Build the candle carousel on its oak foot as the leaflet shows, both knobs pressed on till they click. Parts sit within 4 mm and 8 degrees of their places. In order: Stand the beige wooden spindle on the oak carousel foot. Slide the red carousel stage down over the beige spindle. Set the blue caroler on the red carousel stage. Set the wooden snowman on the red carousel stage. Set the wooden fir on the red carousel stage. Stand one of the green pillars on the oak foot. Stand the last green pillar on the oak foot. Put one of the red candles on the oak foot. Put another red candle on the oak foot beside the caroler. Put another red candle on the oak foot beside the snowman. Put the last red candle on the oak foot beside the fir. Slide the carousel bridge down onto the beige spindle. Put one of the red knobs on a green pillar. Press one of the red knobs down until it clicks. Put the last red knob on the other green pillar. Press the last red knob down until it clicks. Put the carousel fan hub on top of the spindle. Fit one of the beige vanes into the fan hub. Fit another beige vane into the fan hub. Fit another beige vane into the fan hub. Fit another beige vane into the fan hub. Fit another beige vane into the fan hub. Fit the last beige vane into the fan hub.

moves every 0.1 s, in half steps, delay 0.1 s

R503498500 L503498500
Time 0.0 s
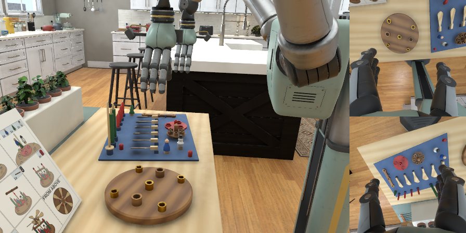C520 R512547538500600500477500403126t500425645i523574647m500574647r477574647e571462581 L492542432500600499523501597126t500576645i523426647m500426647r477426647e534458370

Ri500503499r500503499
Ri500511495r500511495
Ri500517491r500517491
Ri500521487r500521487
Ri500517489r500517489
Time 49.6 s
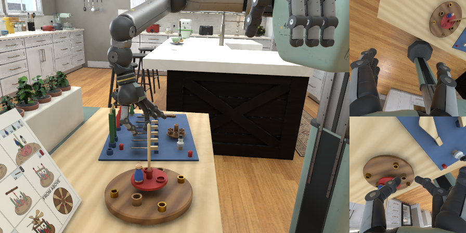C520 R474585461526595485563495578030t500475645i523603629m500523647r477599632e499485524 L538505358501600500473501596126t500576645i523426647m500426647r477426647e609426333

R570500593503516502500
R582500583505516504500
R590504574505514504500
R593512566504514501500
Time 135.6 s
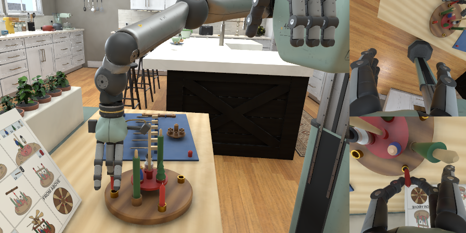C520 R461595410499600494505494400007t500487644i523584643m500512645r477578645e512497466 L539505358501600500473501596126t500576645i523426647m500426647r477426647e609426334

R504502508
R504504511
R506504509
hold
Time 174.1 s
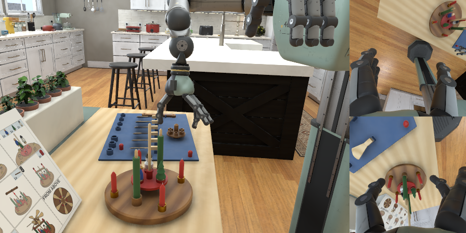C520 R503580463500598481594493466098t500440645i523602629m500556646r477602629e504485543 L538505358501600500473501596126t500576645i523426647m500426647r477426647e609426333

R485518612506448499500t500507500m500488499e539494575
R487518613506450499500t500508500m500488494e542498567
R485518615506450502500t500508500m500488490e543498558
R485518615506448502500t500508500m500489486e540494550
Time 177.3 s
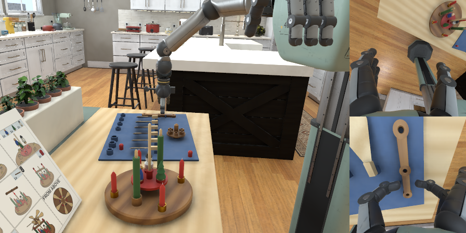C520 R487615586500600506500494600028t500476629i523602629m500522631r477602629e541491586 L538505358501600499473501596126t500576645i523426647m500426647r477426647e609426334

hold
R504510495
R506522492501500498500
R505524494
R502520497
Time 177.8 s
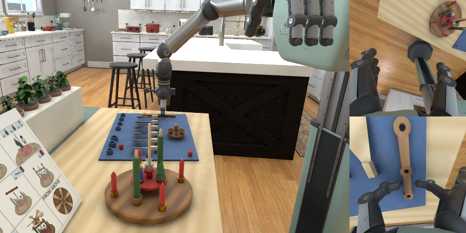C520 R488617586500600506500494600028t500476629i523602629m500522631r477602629e540492585 L538505358501600499473501596126t500576645i523426647m500426647r477426647e609426333

R503510500
R503502500
hold
hold
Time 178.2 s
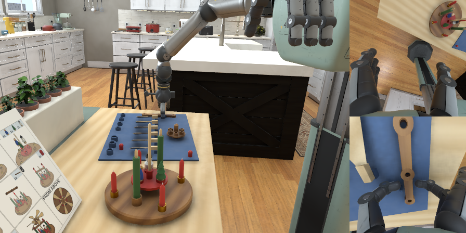C520 R488620585501600506500494600028t500476629i523602629m500522631r477602629e538493584 L538505358501600499473501596126t500576645i523426647m500426647r477426647e609426333

Rt500499500m500498500
Rt500498500m500499499
Rt500502499i500498501m500494498r500499501
Rt500501500i500501500m500499500r500501500
Rt500502500m500498500r500500501
Rt500505498i500498502m500493497r500497503
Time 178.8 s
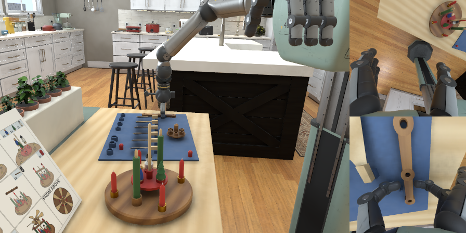C520 R488620585501600506500494600024t500476629i523601630m500519630r477602629e538493584 L538505358501600499473501596126t500576645i523426647m500426647r477426647e609426333

Rt500502500i500501500m500501500r500499501
Rr500501499
Rt500499501
R503498500m500502501r500502498
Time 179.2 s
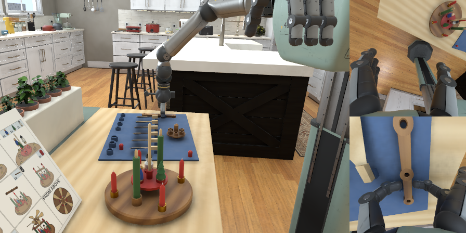C520 R488620585501600506500494600021t500479628i523602629m500518629r477601631e538493584 L538505358501600499473501596126t500576645i523426647m500426647r477426647e609426333

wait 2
Rr500502498
R501498498500502500500r500503497
R501502498502504501500
R501502498502504501500t500504500m500497500r500502498
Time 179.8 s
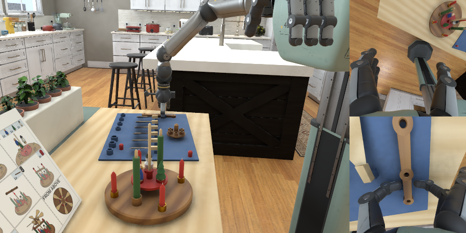C520 R488620585501600506500494600024t500478629i523603629m500520630r477600631e538493584 L538505358501600499473501596126t500576645i523426647m500426647r477426647e609426333

Rt500505500m500495500
hold
R503498500t500504500m500495500
Rt500499500m500499500
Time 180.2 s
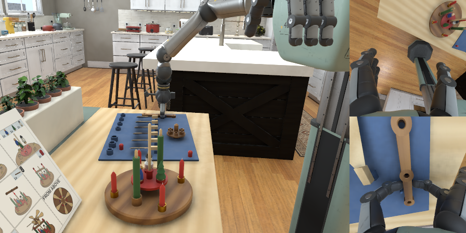C520 R488621585500600507502493600017t500482629i523603629m500516630r477600632e538493584 L538505358501600499473501596126t500576645i523426647m500426647r477426647e609426333

Rt500505497i500497503m500490495r500501499
Rt500511493i500494505m500480487r500498501
Rt500516489i500494505m500475481r500495504
Rt500515491i500494505m500478485r500494504
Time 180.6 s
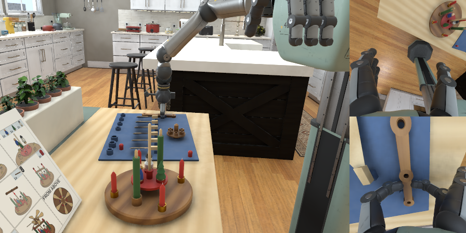C520 R488621585500600507502493600013t500483628i523599632m500513629r477597634e538493584 L538505358501600499473501596126t500576645i523426647m500426647r477426647e609426333

Rt500516491i500494505r500496503
Rt500514492i500494505m500478487r500497502
Ri500494504m500480488
Rt500512493i500496503m500481488
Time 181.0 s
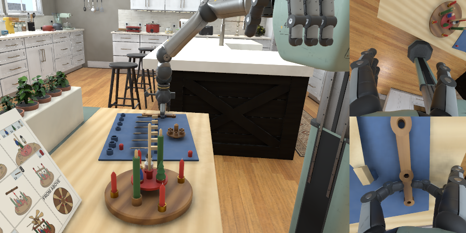C520 R488621585500600507502493600012t500483628i523593637m500513630r477589640e538493584 L538505358501600499473501596126t500576645i523426647m500426647r477426647e609426333

R501486498t500511494i500497502m500483490r500501499
R501468498t500510495i500496502m500484491
R501440496i500498501
R501412486500502500500t500509495i500498501m500485492
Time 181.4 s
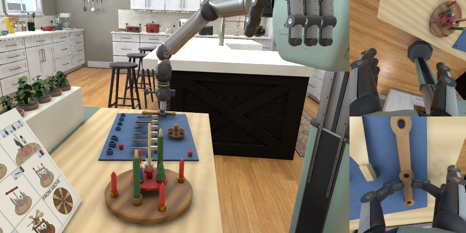C520 R488618586500600507502493600012t500483628i523588640m500513630r477585642e539492585 L538505358501600499473501596126t500576645i523426647m500426647r477426647e609426333

R500396470500512500500i500496502
R499396449500526500500m500486492
R497406425498534499500
R493426404498538499500i500497502
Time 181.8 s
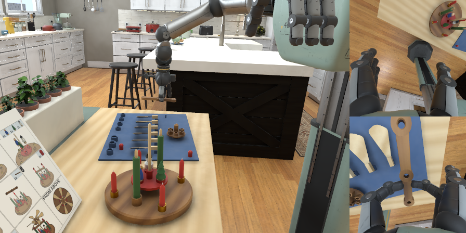C520 R487595577500600507515494599012t500483628i523584643m500513630r477584643e548487590 L539504358501600499473501596126t500576645i523426647m500426647r477426647e609426333

R491446390500540500500
R494464382501538498500
R497472379498538499500e436484466
R495476378498538499500i500501499
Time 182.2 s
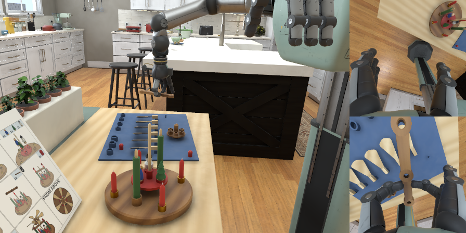C520 R486585553503600506543493590012t500483628i523581644m500513630r477584643e541485586 L538505358501600499473501596126t500576645i523426647m500426647r477426647e609426334

R495476378500538500500
R496476381500538500500
R496476381497538500500i500499500m500486493e430478437 Le497502500
R495476378497538500500e430458427
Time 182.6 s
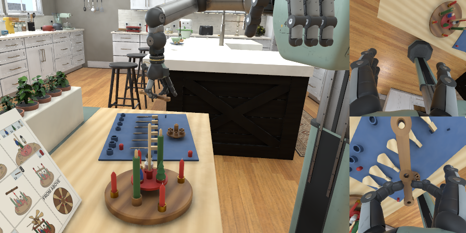C520 R484580527504600505567493574012t500483628i523582643m500513630r477584643e527483576 L538505358501600499473501596126t500576645i523426647m500426647r477426647e609425333

R494474380500538500500i500497501e430462414
R495474378500538500500i500497501e437470414
R496476381500538500500e444472409
R494476382500538500500e451478410
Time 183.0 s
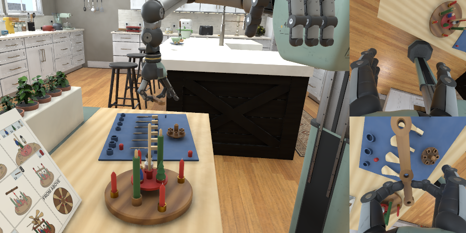C520 R483575504505600504583493555012t500483628i523579644m500513630r477584643e513475559 L538505358501600499473501596126t500576645i523426647m500426647r477426647e609426333

R496476381498540499500e457476402
R496476381497538500500e464478399
R494474382499538502500e471484397
R496476381500538500500e476492396
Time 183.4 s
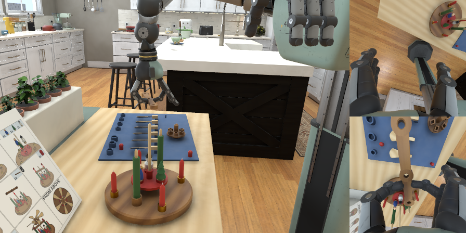C520 R481570475506600502596494526012t500483628i523578645m500513630r477584643e503470538 L538505358501600499473501596126t500576645i523426647m500426647r477426647e609426333

R496476381500538500500e484482392
R494476382499538502500e491484390
R494474382499538502500
R497476385500538500500e504500390
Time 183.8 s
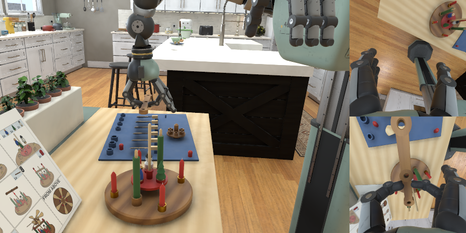C520 R479565448506600501600494497012t500483628i523578645m500513630r477584643e500466515 L538505358501600499473501596126t500576645i523426647m500426647r477426647e609426333

R496480386500536500500e513492387
R495484395499534502500e519500393
R496496414499528502500
R498514443499518502500
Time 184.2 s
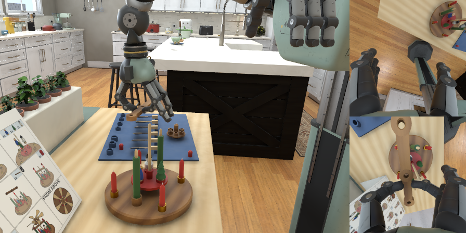C520 R478561424506600499595494470012t500483628i523578645m500513630r477584643e502466491 L539505358501600499473501596126t500576645i523426647m500426647r477426647e609426333

R499520472499508502500
R500514493
hold
hold
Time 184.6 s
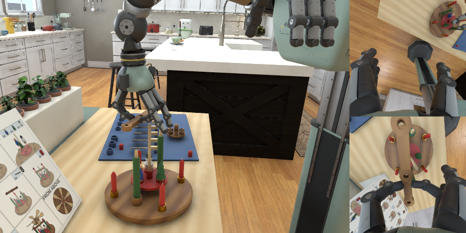C520 R477565418506600499593494465012t500483628i523578645m500513630r477584643e504470482 L538505358501600500473501596126t500576645i523426647m500426647r477426647e609426333

hold
hold
hold
hold
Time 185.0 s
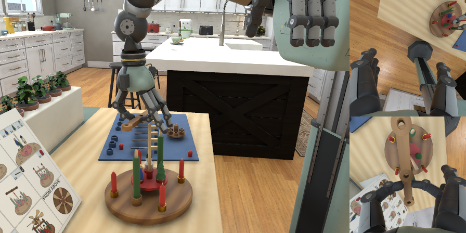C520 R477564418506600499593494465012t500483628i523578645m500513630r477584643e504470482 L539505358501600500473501596126t500576645i523426647m500426647r477426647e609426333

hold
R502500507
R502500507
hold
hold
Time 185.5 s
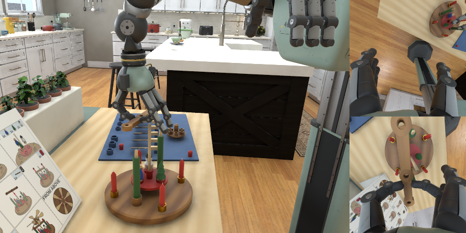C520 R477565418506600499593494465012t500483628i523578645m500513630r477584643e504470483 L538505358501600500473501596126t500576645i523426647m500426647r477426647e609426333

hold
hold
R502498504
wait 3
R517494498498502499500
R532494491
R530502493
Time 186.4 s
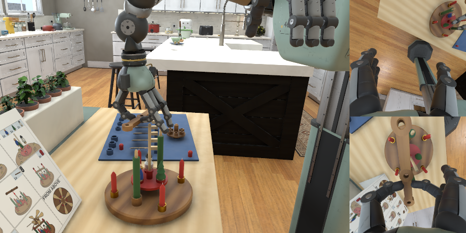C520 R478564418506600498593494464012t500483628i523578645m500513630r477584643e504470483 L538505358501600500473501596126t500576645i523426647m500426647r477426647e609426333

R521510496
R511514499
R504514501
R502512504
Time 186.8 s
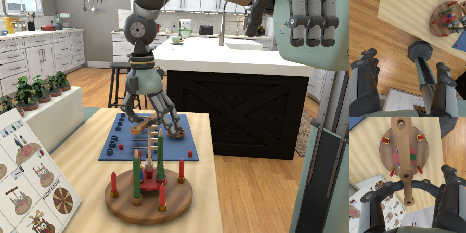C520 R483566416506600498593494464012t500483628i523578645m500513630r477584643e504471483 L539505358501600500473501596126t500576645i523426647m500426647r477426647e609426333

R502508504
hold
hold
R503498502
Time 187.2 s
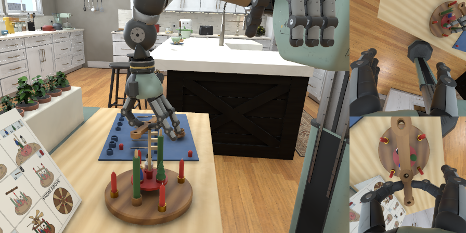C520 R483568416506600498593494464012t500483628i523578645m500513630r477584643e503472483 L538505358501600500473501596126t500576645i523426647m500426647r477426647e609426333

hold
hold
R503514502
R503530502
R503536502
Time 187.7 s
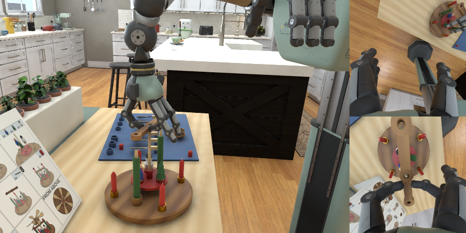C520 R483571416506600498593494464012t500483628i523578645m500513630r477584643e503473483 L539505358501600500473501596126t500576645i523426647m500426647r477426647e609426333

R500532503500502500500
R500524503
R502516504
R503510502
